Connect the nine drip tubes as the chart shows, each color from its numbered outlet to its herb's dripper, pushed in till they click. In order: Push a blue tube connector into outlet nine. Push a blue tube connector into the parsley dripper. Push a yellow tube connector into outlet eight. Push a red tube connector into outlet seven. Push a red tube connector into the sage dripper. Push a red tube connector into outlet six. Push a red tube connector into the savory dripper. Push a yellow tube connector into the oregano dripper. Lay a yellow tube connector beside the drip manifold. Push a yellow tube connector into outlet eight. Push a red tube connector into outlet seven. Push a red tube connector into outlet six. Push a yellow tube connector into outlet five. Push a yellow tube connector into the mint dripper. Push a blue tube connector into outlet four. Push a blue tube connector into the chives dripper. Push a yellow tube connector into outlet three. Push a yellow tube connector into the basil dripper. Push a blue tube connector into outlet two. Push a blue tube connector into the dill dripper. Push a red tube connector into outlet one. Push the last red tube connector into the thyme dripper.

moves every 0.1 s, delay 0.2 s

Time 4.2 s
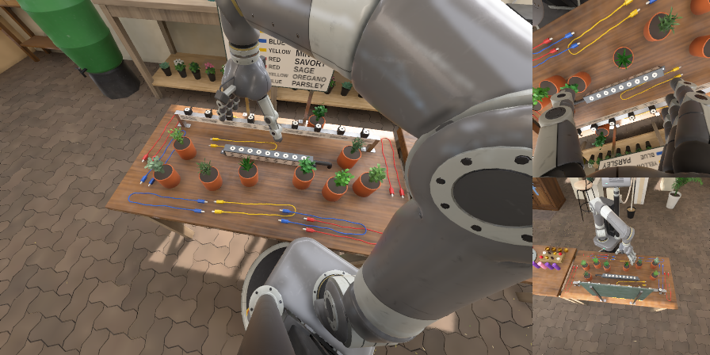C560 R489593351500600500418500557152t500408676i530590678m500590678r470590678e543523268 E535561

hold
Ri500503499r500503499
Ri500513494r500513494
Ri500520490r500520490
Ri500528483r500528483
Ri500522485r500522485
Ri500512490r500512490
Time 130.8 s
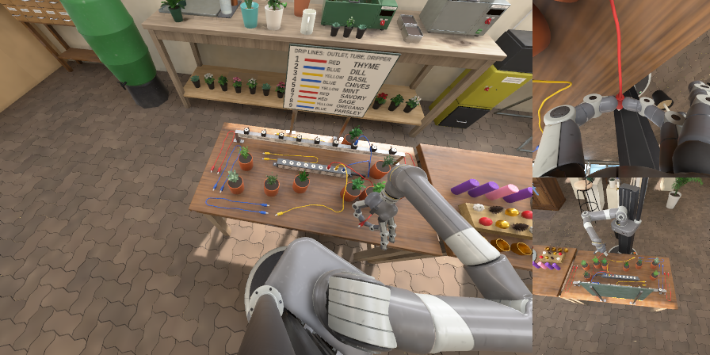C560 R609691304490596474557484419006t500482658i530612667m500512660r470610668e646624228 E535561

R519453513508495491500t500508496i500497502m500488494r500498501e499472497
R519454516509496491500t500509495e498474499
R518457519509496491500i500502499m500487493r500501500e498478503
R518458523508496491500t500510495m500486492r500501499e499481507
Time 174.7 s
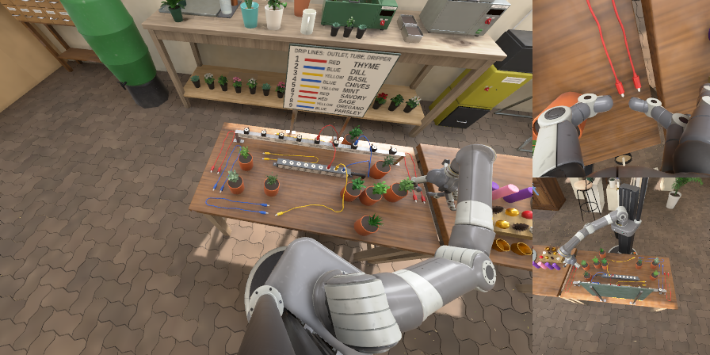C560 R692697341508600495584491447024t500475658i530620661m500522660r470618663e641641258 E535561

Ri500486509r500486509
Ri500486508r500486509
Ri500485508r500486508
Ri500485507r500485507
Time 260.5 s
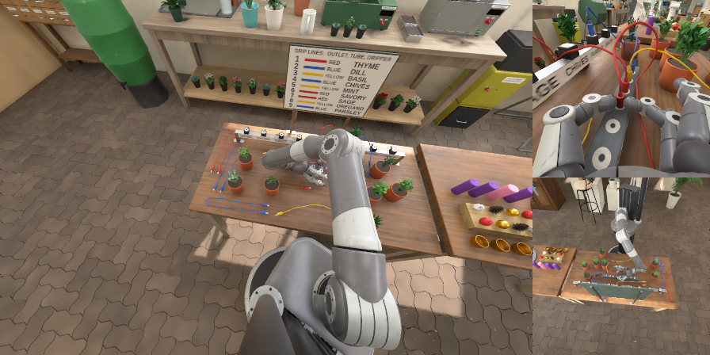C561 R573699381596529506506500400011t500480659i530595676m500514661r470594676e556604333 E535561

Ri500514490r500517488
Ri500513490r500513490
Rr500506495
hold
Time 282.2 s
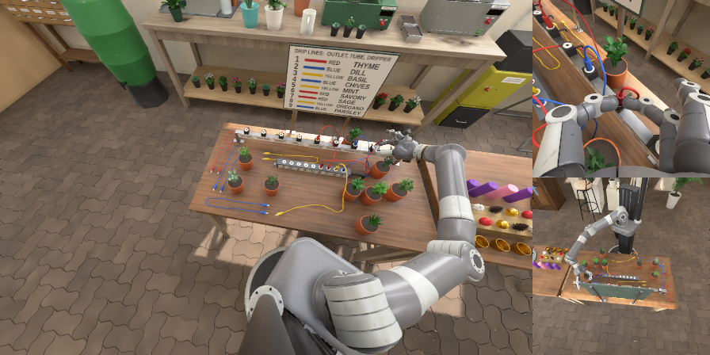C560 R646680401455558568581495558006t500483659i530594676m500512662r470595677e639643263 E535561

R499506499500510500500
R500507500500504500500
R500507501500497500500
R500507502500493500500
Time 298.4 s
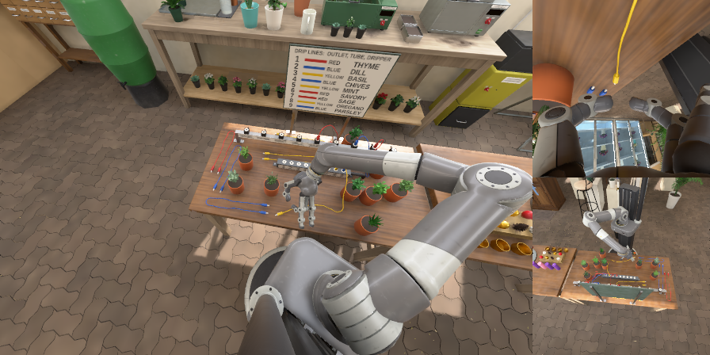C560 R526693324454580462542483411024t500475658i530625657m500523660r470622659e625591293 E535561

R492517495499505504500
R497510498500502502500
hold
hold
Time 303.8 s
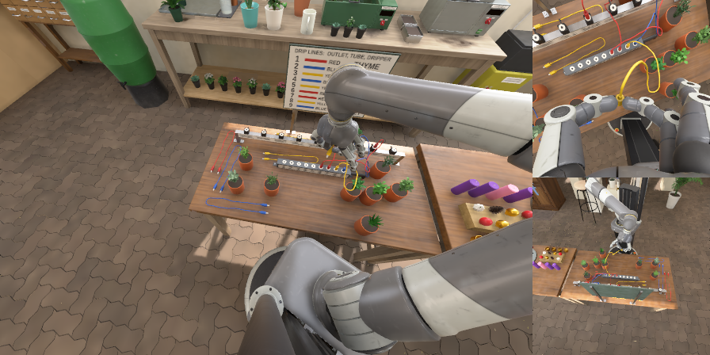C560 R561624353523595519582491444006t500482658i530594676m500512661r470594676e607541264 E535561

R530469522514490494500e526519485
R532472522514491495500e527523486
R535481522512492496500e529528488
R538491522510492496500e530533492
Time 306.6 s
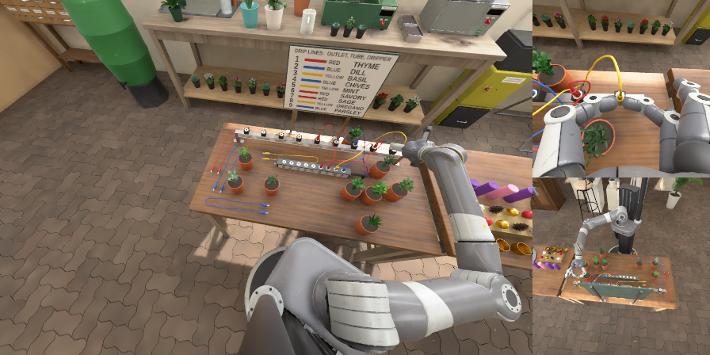C560 R668671391520566573597496478006t500482658i530594676m500512661r470594676e643639244 E535561

R501502505t500515490m500479487
Rt500511493i500497501m500484491r500498501
Rt500508495m500489495r500497502
Ri500498501r500499501
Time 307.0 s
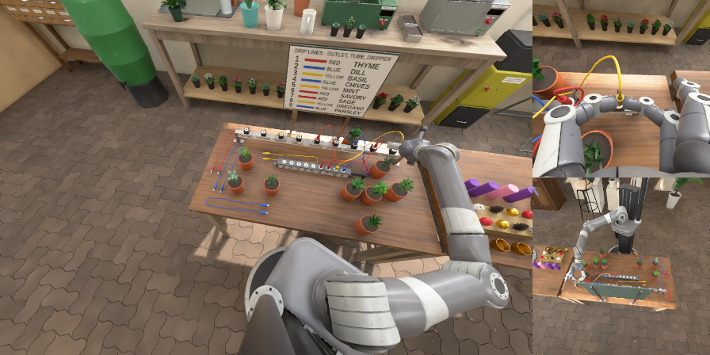C560 R669675396520566573597496477006t500482658i530594676m500512661r470594676e643641249 E535561

Ri500501500m500489494
Rr500501499
hold
R500500500501500499500
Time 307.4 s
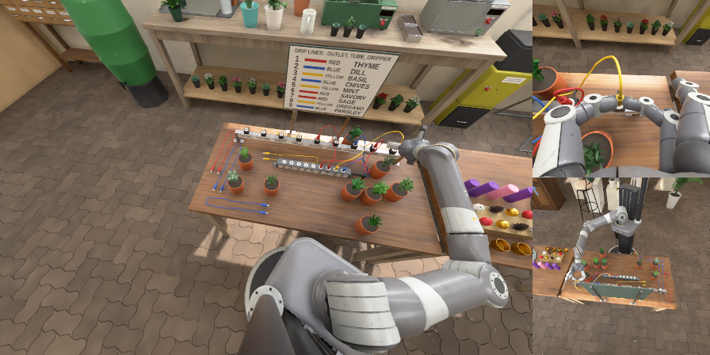C560 R669675396520565573597496477006t500482658i530593677m500512661r470593677e643641249 E535561

R500502500503500499500
R500504499504500499500
R500506500504500498500e498508493
R500506500503500498500e500501495
R500504500e502495496
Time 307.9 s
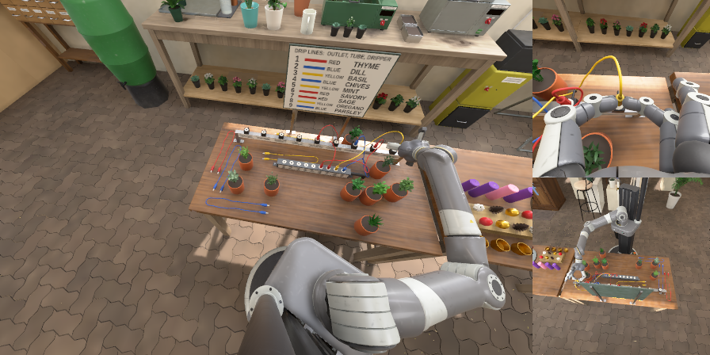C560 R670676396521562576597495477006t500482658i530594677m500512661r470593676e642644246 E535561

R500503499e502494498
R500503500t500509494i500501499m500486492r500501500
Rt500511493m500484490
Rt500512492m500482488r500501500
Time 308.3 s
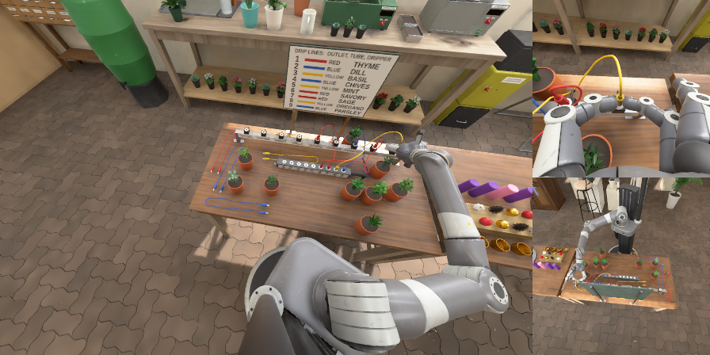C560 R670677396522560577597494477006t500482658i530594677m500512661r470593676e643643245 E535561

Rt500513492m500479487
R500503500t500515490m500476484
R500504500
R500507500
R500510500
R500510500
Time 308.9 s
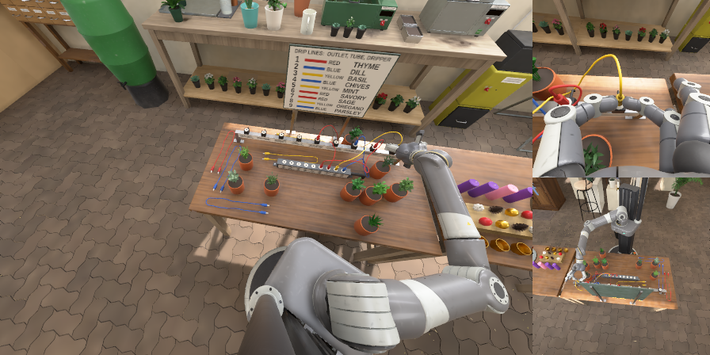C560 R670678396522560577597494477006t500483658i530594676m500512661r470595676e643643245 E535561

R501511500
R501511500
hold
R500506501
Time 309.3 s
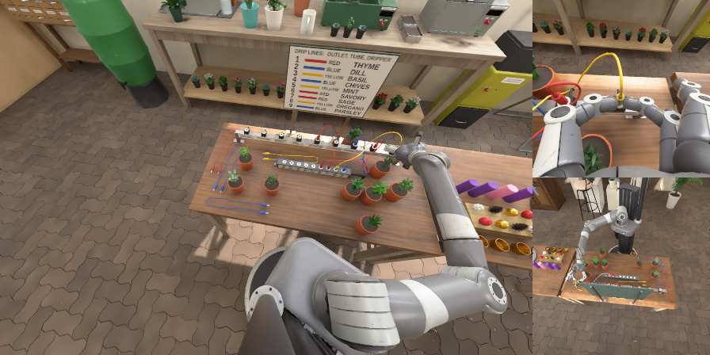C560 R670679396522560577597494477006t500483658i530595676m500512661r470595676e643644245 E535561

R500502501
R500499501
hold
Rt500512493i500499501m500480487r500499501
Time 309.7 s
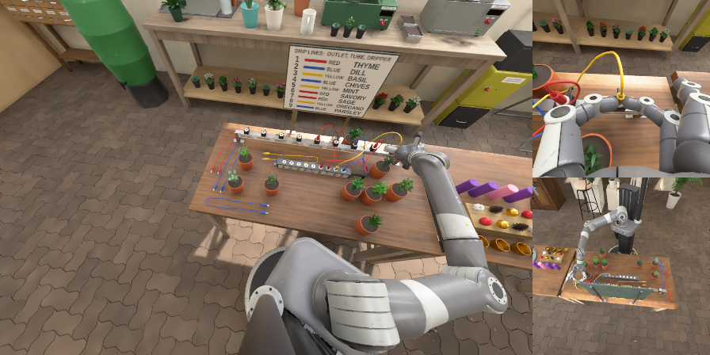C560 R670680396522560577597494477006t500483657i530595676m500512662r470595676e642643245 E535561

Rm500480486
Rt500510494m500482488
Rt500505497m500490494
Rt500501500i500501499m500499500r500501499
Rt500498500m500501500
Rt500497500m500503500
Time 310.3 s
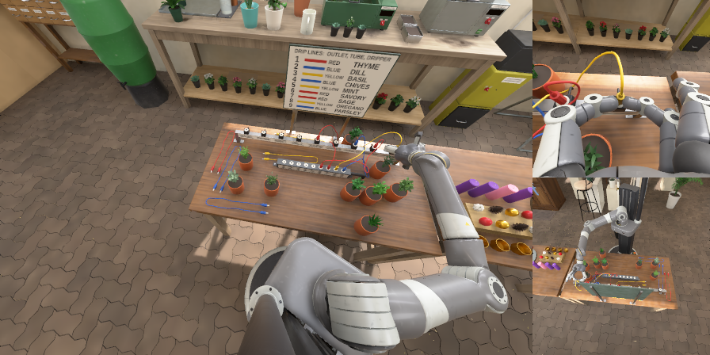C560 R670680396522560577597494477006t500483657i530594677m500512662r470594677e642643245 E535561

Rt500495500m500505500
Rt500492500i500509496m500510499r500509496
Rt500494500i500519490m500509499r500519490
Rt500497500i500518490r500520488
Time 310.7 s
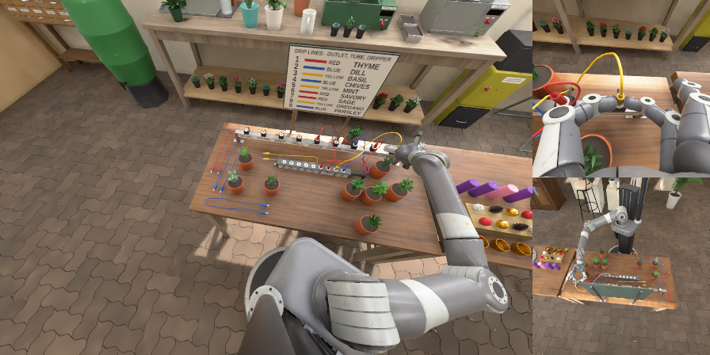C560 R670680396522560577597494477011t500480658i530595676m500514662r470595676e642643245 E535561

Ri500516489r500516489
Ri500513490m500500499r500513490
Ri500510492r500509493
Ri500507495r500506495
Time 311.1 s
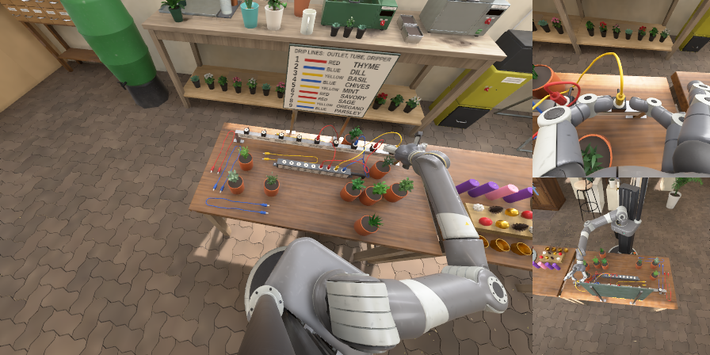C560 R670680396522560577597494477024t500475657i530614666m500523661r470615665e642643245 E535561

R500498500
R500495501
R500492502r500501499
R499492502e501497504
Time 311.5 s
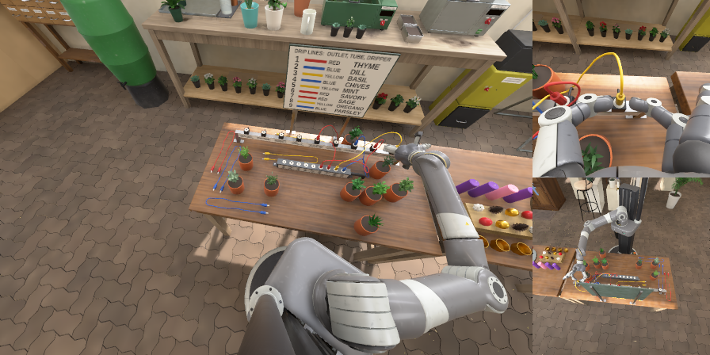C560 R670680396522560577597494477024t500475658i530624657m500522660r470624658e642643245 E535561

R499494502e500499502
R500497501e500500501
hold
hold
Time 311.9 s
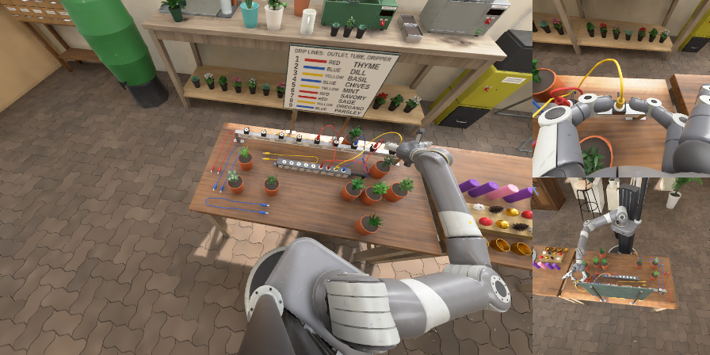C560 R669677397522560577597494477024t500475658i530624657m500522660r470625657e643641246 E535561

hold
R501501501
R502502503
R502503504
R501503504
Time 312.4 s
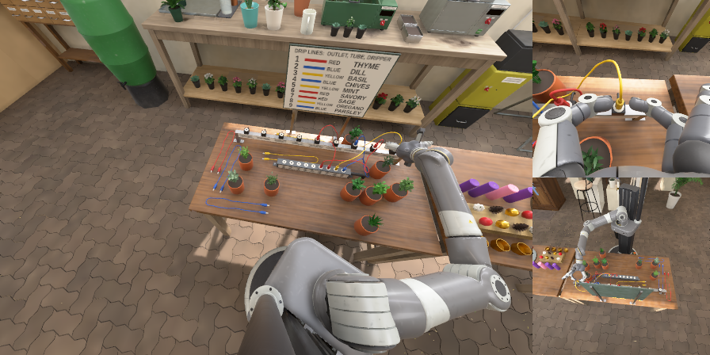C560 R670677398522560577597494477024t500475658i530624657m500522660r470625657e643641247 E535561

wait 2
R500500500
hold
Rt500504500m500496500
Rt500505500m500495500
hold
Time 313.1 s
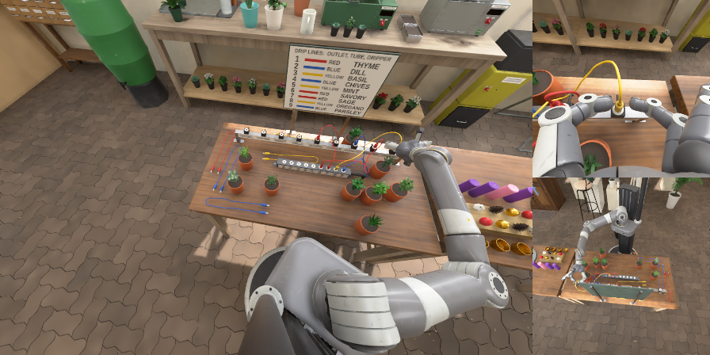C560 R670677399522560577597494477024t500475658i530624657m500522660r470625657e643641248 E535561

Rt500504500m500495500
Rm500495500
Rt500503500m500495500
Rt500504500m500495500
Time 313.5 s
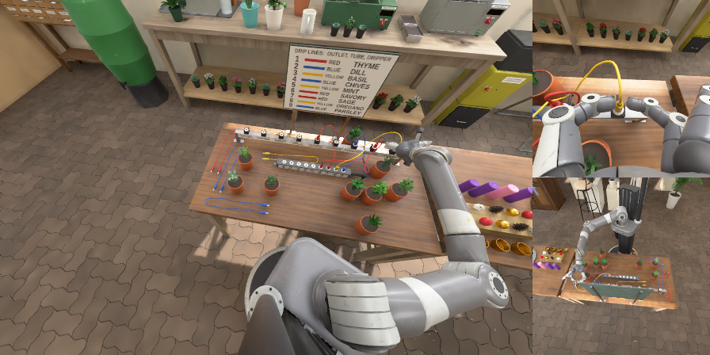C560 R670677399522560577597494477014t500480658i530624657m500517660r470625657e643641248 E535561

Rt500504500m500495500
Rt500499500m500495500
Rt500501499m500497499
Rt500507496i500497503m500490494r500494505
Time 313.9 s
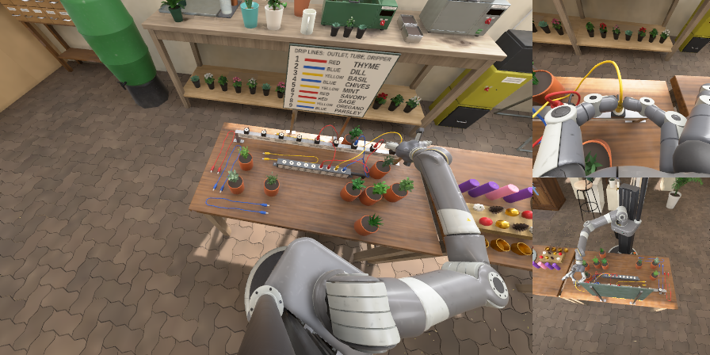C560 R670677399522560577597494477005t500483658i530624657m500511660r470625657e643641248 E535561

Rt500512494i500493506m500485490r500493506
R500500500t500513493i500493506m500482488r500493506
Ri500492506r500492506
Rt500513492i500492506m500480487r500492506
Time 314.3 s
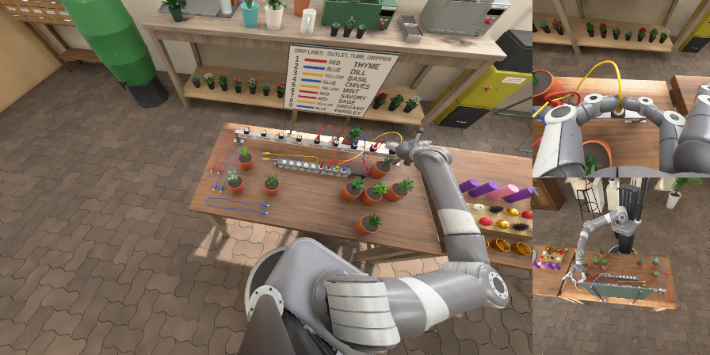C560 R670677399522560577597494477003t500484658i530622660m500510660r470621660e643641248 E535561

Rt500515491i500492506m500478485r500492506
Ri500492505m500477485r500492505
Ri500492505r500492505
Rt500516490m500477484r500493504
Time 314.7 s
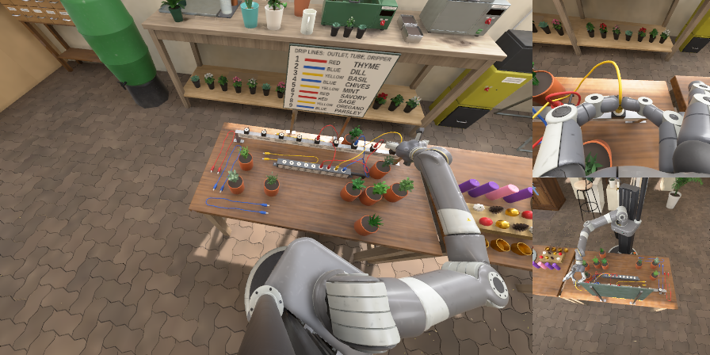C560 R670677399522560577597494477002t500484658i530612667m500509660r470612667e643641248 E535561

R500502498i500493504m500477484r500492504
R500503498
R500505498r500495503
R500506498i500497501r500495502
